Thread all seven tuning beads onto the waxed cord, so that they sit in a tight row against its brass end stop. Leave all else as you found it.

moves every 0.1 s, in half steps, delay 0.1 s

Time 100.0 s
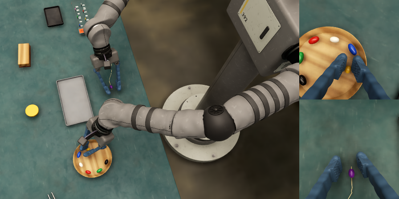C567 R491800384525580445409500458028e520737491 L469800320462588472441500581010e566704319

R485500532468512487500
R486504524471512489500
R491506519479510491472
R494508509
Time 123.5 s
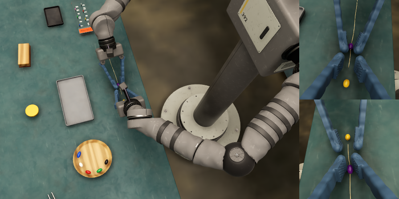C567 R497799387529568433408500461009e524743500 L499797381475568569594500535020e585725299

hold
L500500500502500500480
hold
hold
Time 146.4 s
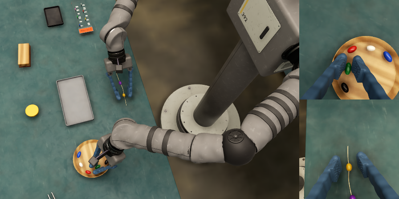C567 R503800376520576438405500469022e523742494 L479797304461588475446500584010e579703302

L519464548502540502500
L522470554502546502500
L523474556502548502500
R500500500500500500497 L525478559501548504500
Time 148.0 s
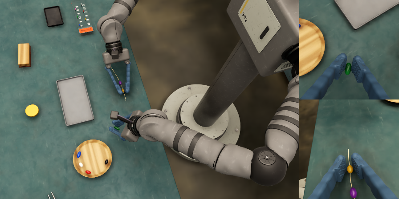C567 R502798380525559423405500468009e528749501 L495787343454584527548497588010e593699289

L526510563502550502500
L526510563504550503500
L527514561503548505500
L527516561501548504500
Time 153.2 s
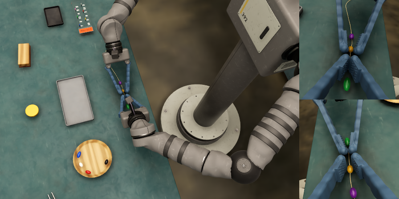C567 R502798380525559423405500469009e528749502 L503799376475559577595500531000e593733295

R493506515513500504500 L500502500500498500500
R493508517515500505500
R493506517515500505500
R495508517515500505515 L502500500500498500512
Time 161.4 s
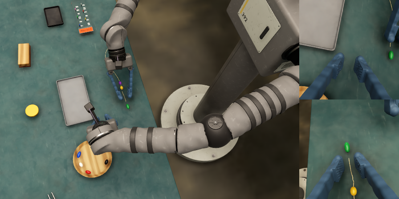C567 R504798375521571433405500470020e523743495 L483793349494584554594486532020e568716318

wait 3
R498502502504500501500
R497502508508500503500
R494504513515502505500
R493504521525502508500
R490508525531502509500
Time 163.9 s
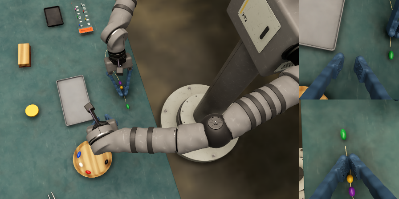C567 R501800379517585450405500468000e519735490 L483793349494584554594486532020e568716318

hold
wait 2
R500500500500500500522
hold
hold
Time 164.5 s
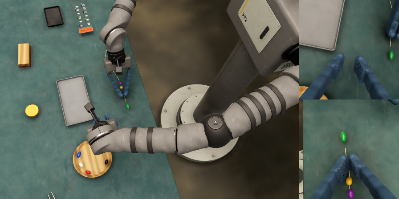C567 R501800379518584448406500467000e519736490 L483793349494584554594486532020e568716318

hold
hold
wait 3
R500500502498500500500
R499500506492502497500
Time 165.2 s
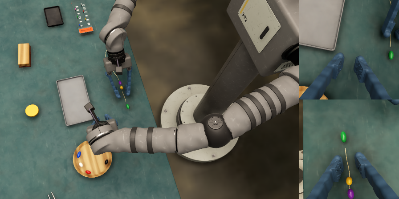C567 R501800379518584449406500467022e519736490 L483793349494584554594486532020e568716318

R500500514485502495500
R499500520477504492500
R498500524469506491500
R498500524471508491500
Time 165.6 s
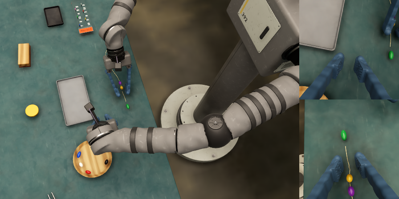C567 R501800381519578441405500469022e522740497 L483793349494584554594486532020e568716318

R497500520477506492500
R498500514487504496500
R499502508494502497486
R499502504
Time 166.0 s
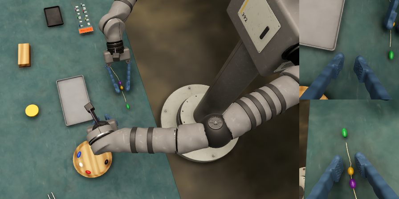C567 R501800384520569431404500472022e526744503 L483793349494584554594486532020e568716318

hold
hold
hold
hold
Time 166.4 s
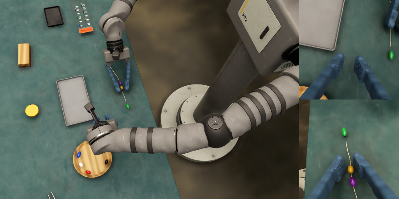C567 R501800384520569430404500472010e526744503 L483793349494584554594486532020e568716318

R500500500500500500497
hold
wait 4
R500498500498498500500
R500494500487494496500
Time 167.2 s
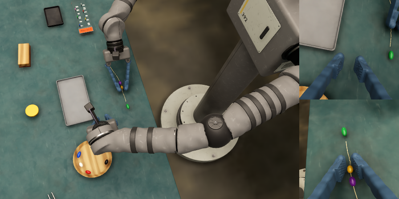C567 R501800384520569430404500472009e526744503 L483793349494584554594486532020e568716318

R500488500475492492500
R500490500475494492500
hold
R500496500
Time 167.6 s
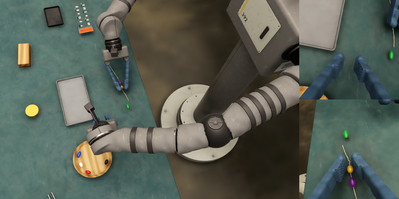C567 R501799384525560424405500469009e528748504 L483793349494584554594486532020e568716318

hold
hold
hold
R500502500496500499500
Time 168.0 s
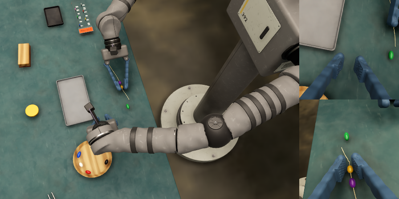C567 R501798384525559423405500469009e528748504 L483793349494584554594486532020e568716318

R500504500492500497500
R500508500488500496500
R500506500488500496517
R500506500
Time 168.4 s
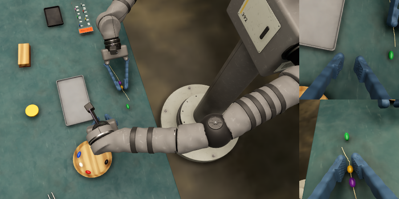C567 R501799384526555421405500469009e530751504 L483793349494584554594486532020e568716318

hold
hold
hold
hold
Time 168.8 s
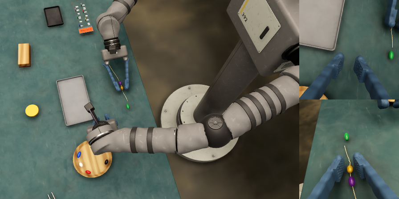C567 R501799384527553419405500469026e530751504 L483793349494584554594486532020e568716318

hold
hold
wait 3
R502498498506496503500
R503496496511494506500
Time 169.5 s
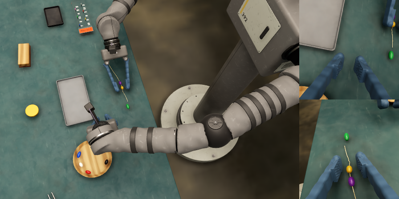C567 R501799384527553419405500469026e530751504 L483793349494584554594486532020e568716318

R505496495521490509500
R506496491528486513500
R506496489532484513500
R506498489534484514500
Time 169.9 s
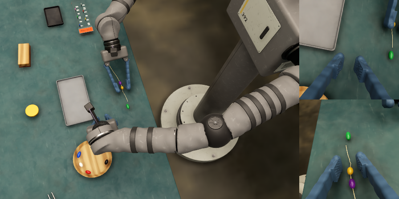C567 R502799383528563428407499463026e525745500 L483793349494584554594486532020e568716318

R506500489534484516500
R506502489534486516500
R504502490528488513500
R501502494521492509500
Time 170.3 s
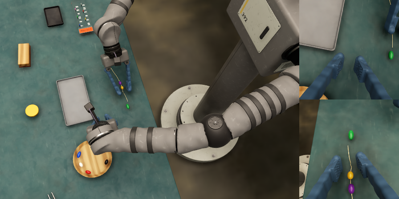C567 R503799381528576442411499455026e521738494 L483793349494584554594486532020e567716318

R501500496511494506500
hold
hold
R500500500502500500500
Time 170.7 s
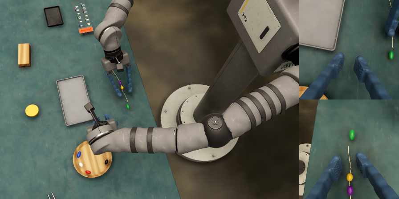C567 R503799380527582450412499452026e518734489 L483793349494584554594486532020e568716318

hold
hold
hold
R500506498506504503500
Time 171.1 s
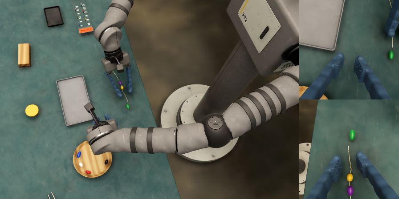C567 R503799380527583451412500452026e518734489 L483793349494584554594486532020e568716318

R501510496511506506500
R501514494517510509500
R499512496517510509474
R500512498513508506500
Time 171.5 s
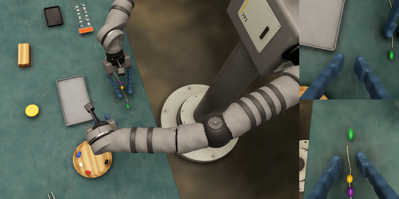C567 R503801380521587456410500456026e517732486 L483793349494584554594486532020e568716318

R500510498
R500510498
hold
hold
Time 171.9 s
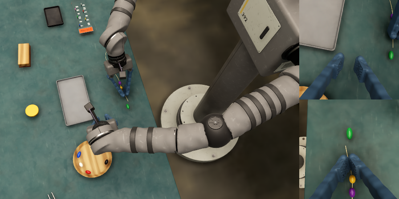C567 R503801380519589459410500457000e517731485 L483793349494584554594486532020e568716318

hold
hold
hold
R499500496494504497500
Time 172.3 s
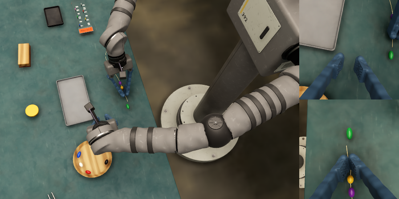C567 R503801380519589459410500457000e517731485 L483793349494584554594486532020e568716318

R497494491488510496500
R496494487487512494500
R496494487487512496500
R496496489490508496500
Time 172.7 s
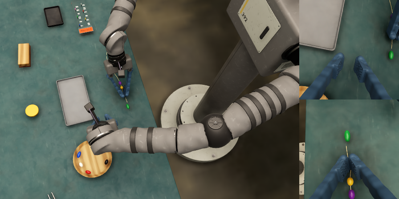C567 R503801378519586453408500462000e518733486 L483793349494584554594486532020e568716318

hold
hold
hold
hold
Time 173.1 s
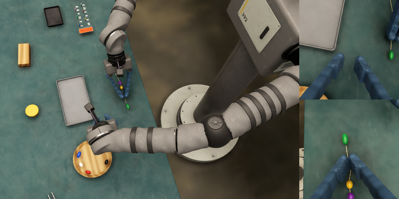C567 R502800377519585450407500464000e519735488 L483793349494584554594486532020e568716318

hold
hold
R502500500
R502500498
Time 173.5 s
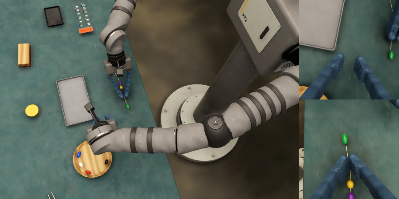C567 R502800377519585450407500464000e519735488 L483793349494584554594486532020e568716318

R503500496
R503500492
R504500490
R504498490
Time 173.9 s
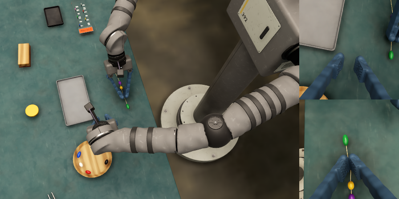C567 R503800377519585450407500464000e519735487 L483793349494584554594486532020e568716318

hold
hold
R500500498
hold
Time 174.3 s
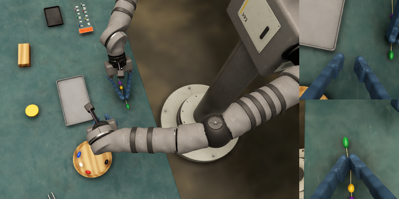C567 R503800376519585450407500464000e518735486 L483793349494584554594486532020e568716318

hold
hold
hold
R503500494498502500500
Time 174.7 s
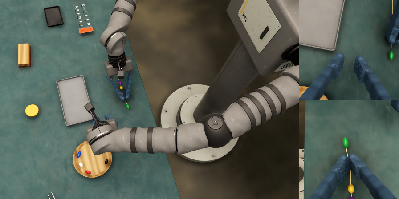C567 R503800376519585450407500464000e518735486 L483793349494584554594486532020e568716318

R504500490496504497500
R507500483492504497500
R510500477490506496500
R512502476490504496500
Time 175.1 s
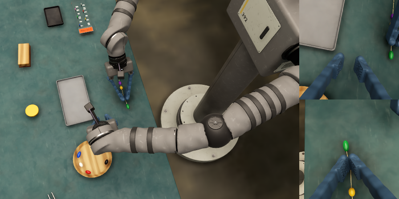C567 R504800373519583447406500466000e519737486 L483793349494584554594486532020e568716318

R512502476492504499500
R509502479
R509502483498502500500
hold
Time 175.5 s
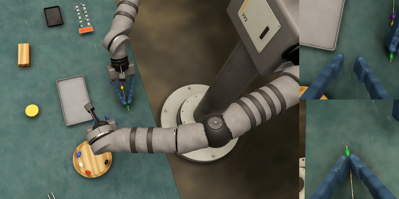C567 R506801370519581444405500468000e520739485 L483793349494584554594486532020e568716318

hold
hold
hold
hold
